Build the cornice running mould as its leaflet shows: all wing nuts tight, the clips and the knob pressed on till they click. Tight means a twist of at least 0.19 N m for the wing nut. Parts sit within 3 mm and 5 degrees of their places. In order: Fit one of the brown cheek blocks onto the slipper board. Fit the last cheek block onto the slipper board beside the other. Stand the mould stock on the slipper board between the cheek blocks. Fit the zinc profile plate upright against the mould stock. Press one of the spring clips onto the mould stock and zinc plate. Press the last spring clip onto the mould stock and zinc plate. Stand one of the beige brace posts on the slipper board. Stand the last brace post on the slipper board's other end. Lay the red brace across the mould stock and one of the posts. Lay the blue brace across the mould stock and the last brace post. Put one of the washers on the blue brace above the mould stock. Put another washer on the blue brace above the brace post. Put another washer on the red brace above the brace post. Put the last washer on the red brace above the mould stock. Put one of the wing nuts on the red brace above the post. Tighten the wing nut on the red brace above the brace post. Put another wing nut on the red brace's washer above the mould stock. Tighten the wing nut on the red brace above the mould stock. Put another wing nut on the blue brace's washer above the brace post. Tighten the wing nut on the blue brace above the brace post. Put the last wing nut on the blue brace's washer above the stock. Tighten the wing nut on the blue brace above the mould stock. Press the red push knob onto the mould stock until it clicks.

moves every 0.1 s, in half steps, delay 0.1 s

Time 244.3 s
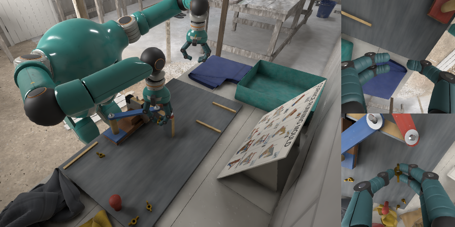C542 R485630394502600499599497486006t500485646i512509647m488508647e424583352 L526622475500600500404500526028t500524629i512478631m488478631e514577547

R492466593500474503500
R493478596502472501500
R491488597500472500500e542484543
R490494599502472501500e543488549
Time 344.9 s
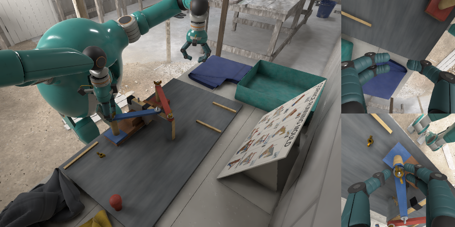C542 R439635399499600503484497599029t500477645i512523646m488523647e389558346 L526622475500600500404500526028t500524629i512478631m488478631e514577547

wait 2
Rt500500501
hold
R500496500t500499500
R500480500500498500500t500503499i500497499m500497499
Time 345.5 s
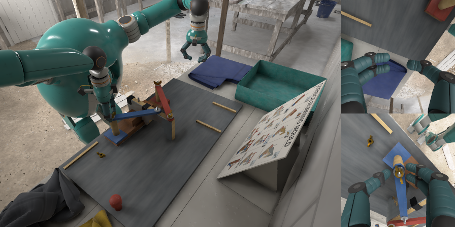C542 R439635399499600503483497599028t500477646i512522647m488523646e389558346 L526622475500600500404500526028t500524629i512478631m488478631e514577547

R500462497500492500500t500501500i500499500m500501500
R495456490500468500500t500505499i500497499m500497499
R493462484501444498500t500507498i500495499m500495499e473498498
R491474479501430498500t500499500i500500501m500499500e473504495
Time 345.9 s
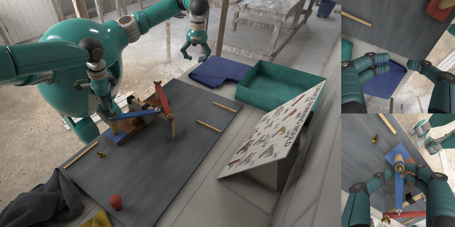C542 R438627397499600503461497592022t500481644i512519646m488520646e384557346 L526622475500600500404500526028t500524629i512478631m488478631e514577547

R491484477500426500500t500497501i500502501m500501501
R491494477500424500500i500503501
R490504478500424500500
R490516478500424500500
